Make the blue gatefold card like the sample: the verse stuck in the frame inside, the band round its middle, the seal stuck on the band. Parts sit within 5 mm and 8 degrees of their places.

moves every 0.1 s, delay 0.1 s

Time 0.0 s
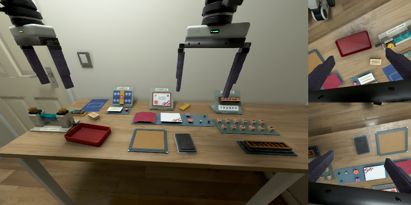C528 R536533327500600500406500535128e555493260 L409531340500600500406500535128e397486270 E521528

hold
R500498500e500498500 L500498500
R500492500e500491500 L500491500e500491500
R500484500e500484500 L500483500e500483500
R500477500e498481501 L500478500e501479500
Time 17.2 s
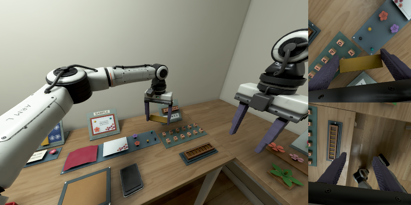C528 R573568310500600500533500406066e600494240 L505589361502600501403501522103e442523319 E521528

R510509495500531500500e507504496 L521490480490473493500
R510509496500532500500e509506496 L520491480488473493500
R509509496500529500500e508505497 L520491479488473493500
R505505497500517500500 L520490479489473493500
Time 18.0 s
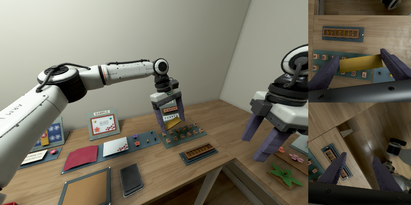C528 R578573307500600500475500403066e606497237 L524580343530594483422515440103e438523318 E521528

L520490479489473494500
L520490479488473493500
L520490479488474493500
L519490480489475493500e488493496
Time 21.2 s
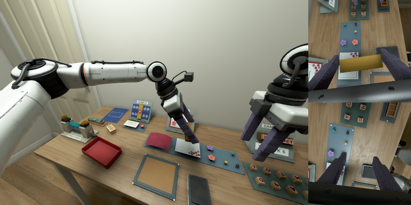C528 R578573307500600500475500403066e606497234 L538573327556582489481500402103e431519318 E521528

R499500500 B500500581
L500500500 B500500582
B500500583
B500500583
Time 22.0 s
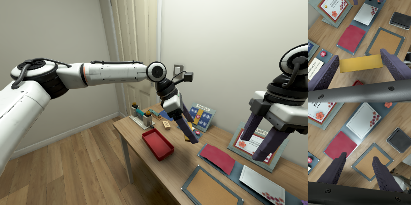C528 R578573307500600500475500403066e606497234 L538573327556582489481500402103e431519318 E521528

B500500584
B500500583
B500500581
B500500580
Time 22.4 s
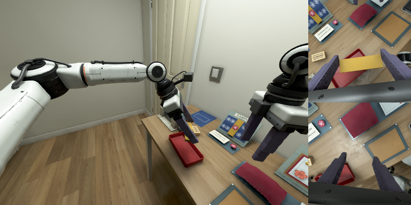C528 R578573307500600500475500403066e606497234 L538573327556582489481500402103e431519318 E521528

B500500579
B500500577
B500500574
B500500571
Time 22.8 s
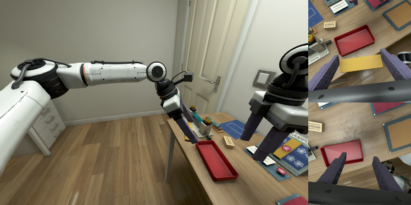C528 R578573307500600500475500403066e606497234 L538573327556582489481500402103e430519318 E521528

B500500569
B500500567
B500500564
R501500500 B500500560
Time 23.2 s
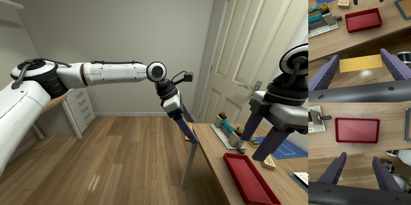C528 R578573307500600500475500403066e606497235 L538573327556582489481500402103e430519317 E521528

L501500500 B500500557
B500500553
B500500549
B500500545
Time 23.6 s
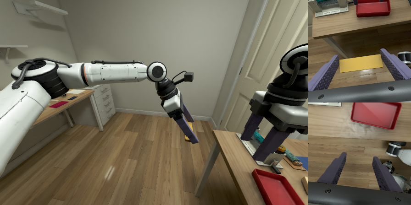C528 R578573307500600500475500403066e606497236 L538573327556582489481500402103e430519317 E521528

B500500542
B500500538
B500500533
B500500528
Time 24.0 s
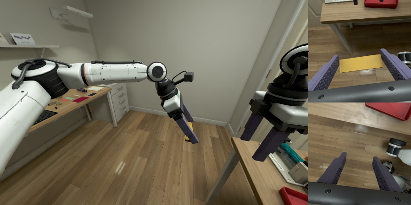C528 R578573307500600500475500403066e606497236 L538573327556582489481500402103e429519317 E521528

R501500499 B500500524
L501500499 B500500519
B500500514
B500500510
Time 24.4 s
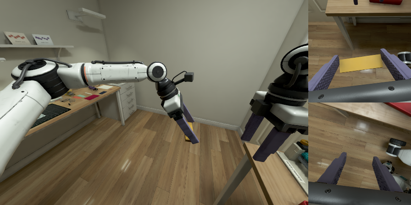C528 R578573307500600500475500403066e606497237 L538573327556582489481500402103e428519316 E521528

B500500505
hold
hold
hold
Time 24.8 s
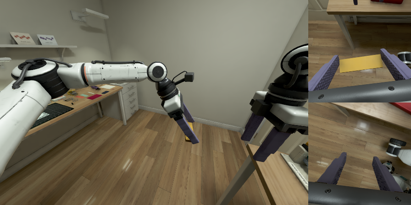C528 R578573307500600500475500403066e605497237 L538573327556582489481500402103e428519316 E521528

B504500500
B511500501
B519500501
B527500500
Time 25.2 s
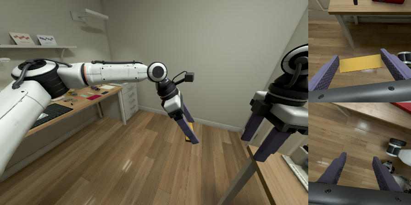C528 R578573307500600501475501403066e605497237 L538573327556582489481500402103e428519315 E521528

B534500500
B540500500
B546500500
B552500500
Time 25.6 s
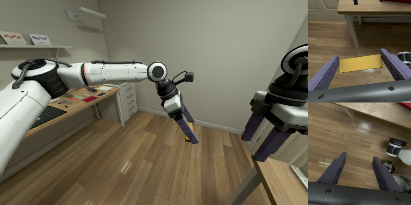C528 R578573307500600500475500403066e605497235 L538573327556582489481500402103e427519313 E521528

B557500500
B561500500
B564500501
B567500501
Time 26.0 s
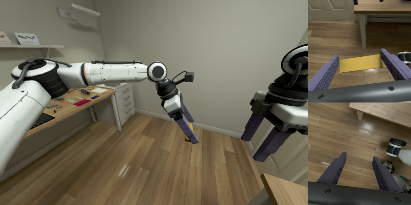C528 R578573307500600500475500403066e604497234 L538573327556582489481500402103e427519312 E521528

B568500500
B569500500
B569500500
B568500500
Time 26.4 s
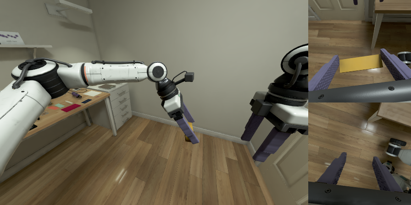C528 R578573307500600500475500403066e604497234 L538573327556582489481500402103e426519312 E521528

B566500500
B563500501
B560500501
B556500500
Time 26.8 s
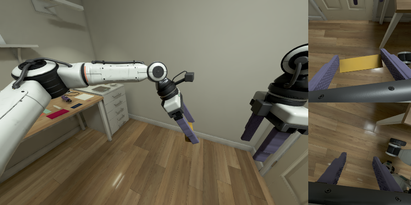C528 R578573307500600500475500403066e604497234 L538573327556582489481499402103e427519313 E521528

B551500500
B545500500
B538500500
B532500500
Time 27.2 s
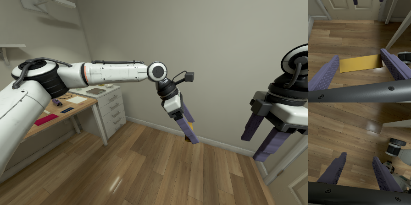C528 R578573307500600500475500403066e605497235 L538573327556582488481499402103e427519314 E521528

B525500500
B517500500
B510500500
B504500498
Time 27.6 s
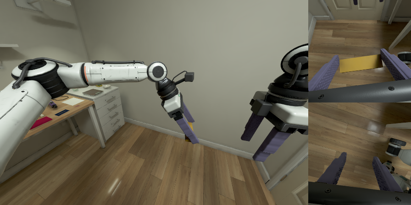C528 R578573307500600500475500403066e605497237 L538573327556582488481499402103e428519315 E521528

B502500491
B503500479
L501500500 B507500467
B510500456
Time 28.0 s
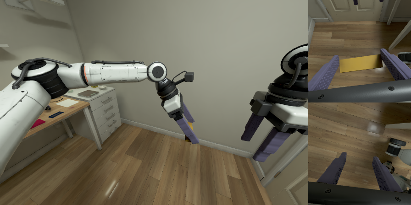C528 R578573307500600500475500403066e605497239 L538573327556582489481500402103e426519315 E521528

R501500500 B512499446
R501500499 L501500499 B513499438
B514499432
L501500500 B515499428
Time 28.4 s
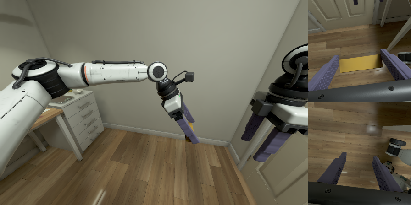C528 R578573307500600500475500403066e605497239 L539573327556582488481499402103e425519313 E521528

B516499426
R501500500 B516499426
B515499428
R500500499 B514499432
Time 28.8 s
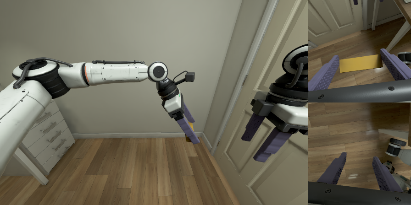C528 R579573307500600500475500403066e605497239 L539573327556582488481499402103e425519313 E521528

B512499438
B511500446
B509500456
R499500501 L499500500 B507500467
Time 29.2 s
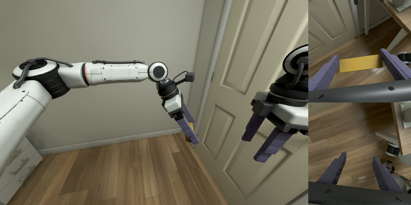C528 R579573307500600500475500403066e605497238 L539573327556582489481499402103e426519314 E521528

L499500500 B505500478
B502500490
R498500501 L498500501
B500500499
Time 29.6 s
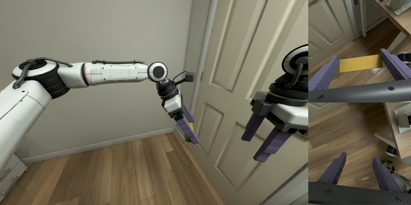C528 R578573307500600500475500403066e606497237 L539573327556582489481500402103e428519316 E521528

R500499500 B501500497
L501500500 B501500495
B501500494
B502500492
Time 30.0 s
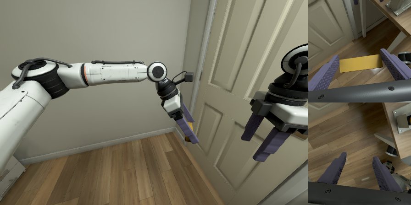C528 R578573307500600500475500403066e605497238 L538573327556582489481500402103e427519316 E521528

B502500491
B502500489
B502500488
B503500488
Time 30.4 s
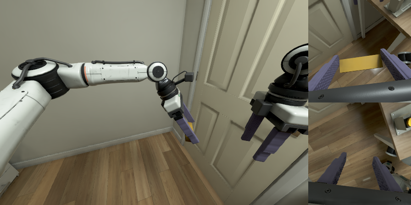C528 R578573307500600500475500403066e605497238 L538573327556582489481500402103e427519315 E521528

B503500487
B503500486
B503500485
B503500484
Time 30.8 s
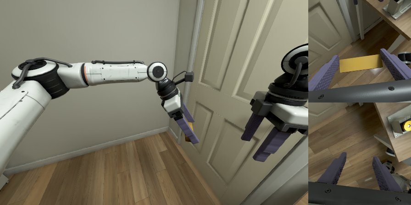C528 R578573307500600500475500403066e605497238 L538573327556582489481500402103e427519315 E521528

B504500483
B504500483
B504500483
B503499483
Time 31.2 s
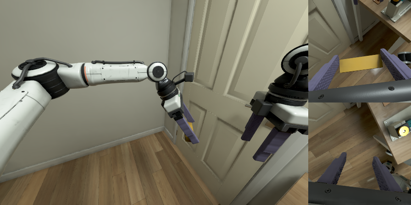C528 R578573307500600500475500403066e605497238 L538573327556582489481500402103e427519315 E521528

B503499483
B503500483
B504501483
B504500484
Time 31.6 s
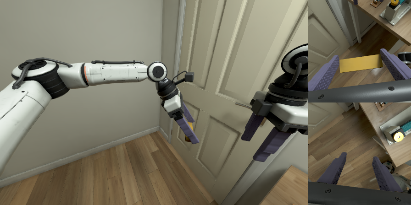C528 R578573307500600500475500403066e605497238 L538573327556582489481500402103e427519315 E521528

B503500484
B503500485
B503500486
B503500486
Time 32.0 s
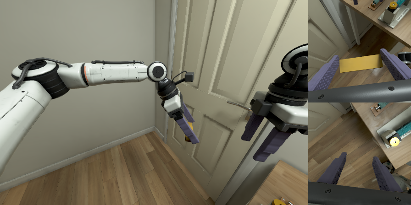C528 R578573307500600500475500403066e605497238 L538573327556582489481500402103e427519315 E521528

B503500487
B502500489
B502500490
B502500491
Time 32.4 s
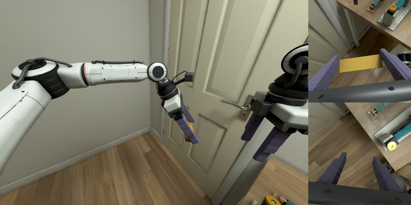C528 R578573307500600500475500403066e605497238 L538573327556582489481500402103e427519315 E521528

B502500492
B501500493
B501500495
B501500497
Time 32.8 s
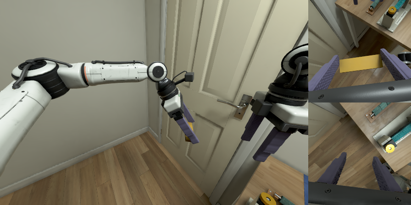C528 R578573307500600500475500403066e605497238 L538573327556582489481500402103e428519316 E521528

B501500498
hold
hold
hold
hold
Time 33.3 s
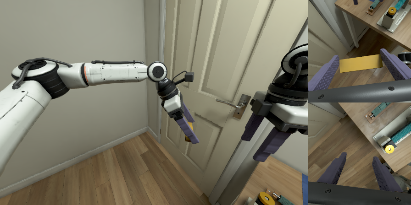C528 R578573307500600500475500403066e605497237 L538573327556582489481500402103e428519316 E521528

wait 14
E491501
E471503
E442506
E412510
E384513
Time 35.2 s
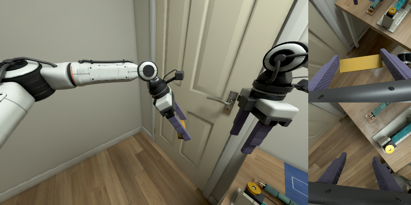C528 R569573315500600500486500401066e604497249 L527573331557582495491500400103e419519308 E515528

E363516
E348517
E343518
E346517
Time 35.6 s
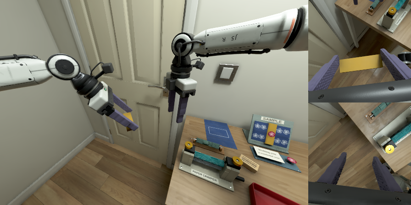C532 R512571339500600500541500409066e576496301 L468571330551582526546500411103e388517252 E483532

E357516
E377514
E403511
E435507
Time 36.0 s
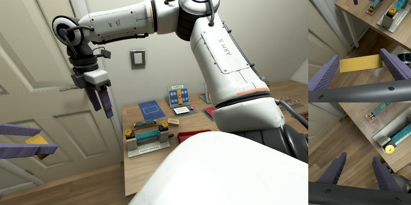C536 R442570324500600500588500452066e517494333 L413570290525582552590500457103e396515180 E446536

hold
hold
hold
hold
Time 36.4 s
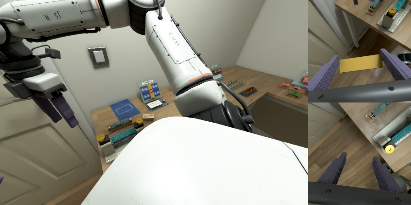C538 R422569309500600500596500472066e493494334 L401569270513582556597500478103e409515159 E433538

hold
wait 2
B498500501
B491500506
B481500514
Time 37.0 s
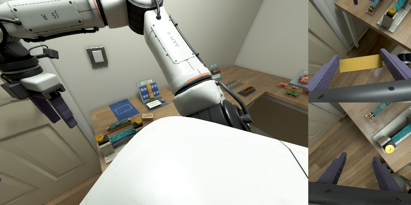C538 R422569309500600500596500473066e493493334 L401569269513582556598499478103e409515159 E433538

B470499522
B460499528
R500499499 L501499499 B452499534
B445498539
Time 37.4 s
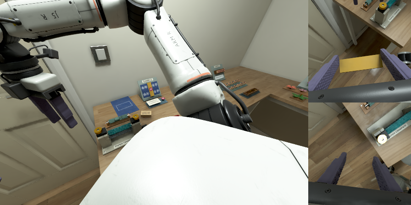C538 R422569309500600500596500473066e492494335 L401569269513582556598499478103e406515161 E433538

B440497543
B437497545
L500500500 B435497546
B435498547
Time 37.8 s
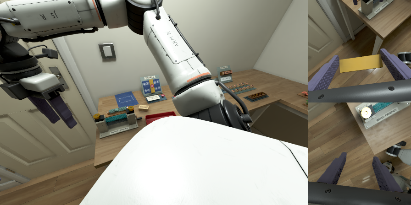C538 R422569308500600500596500473066e491494335 L401569269513582556598500478103e405515162 E433538

B437498546
B441497543
B446497538
R500501501 B453498534
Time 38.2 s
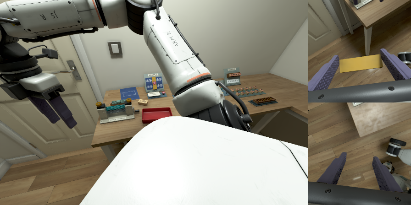C537 R422569308500600500596500473066e491494335 L401569269513582556598500478103e405515161 E433538

B461499528
B470500522
B480500514
R500501502 L500501502 B491500506
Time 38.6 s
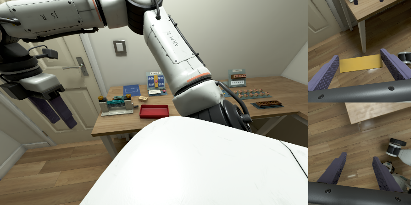C537 R422569308500600500596501473066e492494334 L401569269513582556598500478103e408515159 E433538

B499500498
R499501501 L499501501 B501500489
B500500478
L501499500 B500500468
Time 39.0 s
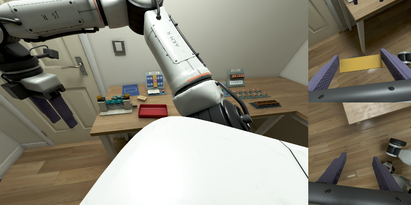C538 R422569309500600500596500473066e492493334 L401569269513582556598499478103e410515158 E433538

R501500501 B500500459
B499500450
R501500501 L500500501 B499500442
B500500436
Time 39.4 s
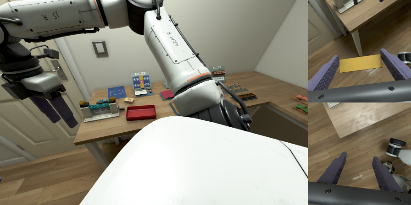C538 R422569309500600500596500473066e490494333 L401569269513582556598499478103e411515156 E433538

L501500501 B500500431
B500500427
B500500424
B500500423
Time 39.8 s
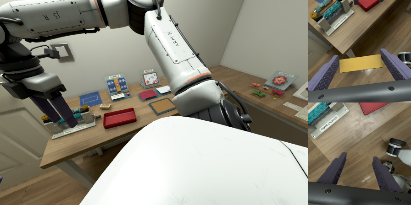C538 R422569309500600500596500473066e490494333 L401569270513582556598499478103e411515156 E433538

B500500423
B500500424
B500500427
B500500431
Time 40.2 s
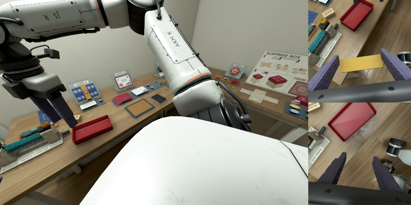C538 R422569309500600500596500473066e490494333 L401569270513582556598499478103e411515156 E433538

B500500436
B500500442
B500500450
B500500459
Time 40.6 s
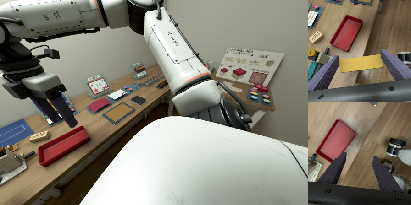C538 R422569309500600500596500473066e491494334 L401569270513582556598500478103e411515157 E433538

L499500499 B500500468
R499500499 B500500478
B500500488
L499500499 B502500497
